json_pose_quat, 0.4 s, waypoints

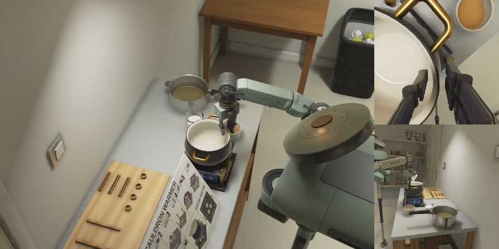R 543 -231 198, -3 -4 -100, -52 -85 5, 26. Base. Camera 46 905 1506, 36 -59 -72, -86 -51 -1
{"arm": {"position": [0.543, -0.231, 0.198], "rotation": [0.025, 0.963, -0.269, -0.008], "gripper": 0.026}, "base": [0.000, 0.000, 0.000]}

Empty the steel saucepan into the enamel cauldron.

{"arm": {"position": [0.543, -0.231, 0.257]}}
